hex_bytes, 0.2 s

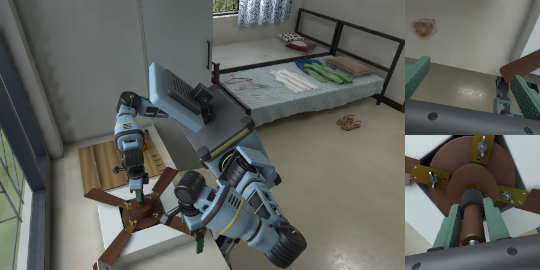R -261 910 848, -1 100 2, -8 -2 100, 30. L -31 784 567, 0 100 0, -40 0 92, 110. Base. Camera 1089, 0 58 82, 100 0 0

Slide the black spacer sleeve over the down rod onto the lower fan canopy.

8008017CD800800800D1D800800800800800800000800800800
